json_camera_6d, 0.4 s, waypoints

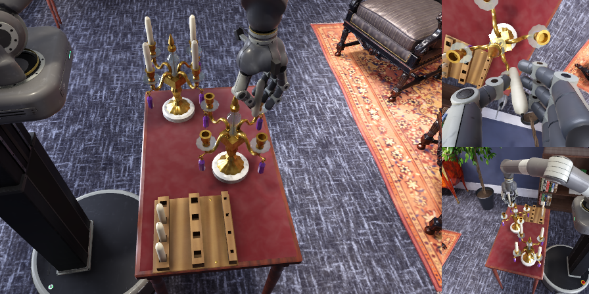R 95 -126 848, 3 62 78, 88 -39 28, 14, tips 0 -20 175, 30 13 177, 0 18 179, -30 15 177. Base. Camera 917, 2 -63 -78
{"arm": {"position": [0.095, -0.126, 0.848], "rotation": [-0.476, -0.681, 0.556, 0.879, -0.389, 0.276], "gripper": 0.014, "thumb": [0.000, -0.020, 0.175], "index": [0.030, 0.013, 0.177], "middle": [0.000, 0.018, 0.179], "ring": [-0.030, 0.015, 0.177]}, "base": [0.000, 0.000, 0.000]}

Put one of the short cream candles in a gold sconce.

{"arm": {"position": [0.118, -0.186, 0.904], "rotation": [-0.530, -0.662, 0.530, 0.848, -0.431, 0.308], "gripper": 0.000, "thumb": [0.000, -0.017, 0.174], "index": [0.030, 0.012, 0.177], "middle": [0.000, 0.013, 0.177], "ring": [-0.030, 0.015, 0.177]}, "base": [0.000, 0.000, 0.000]}
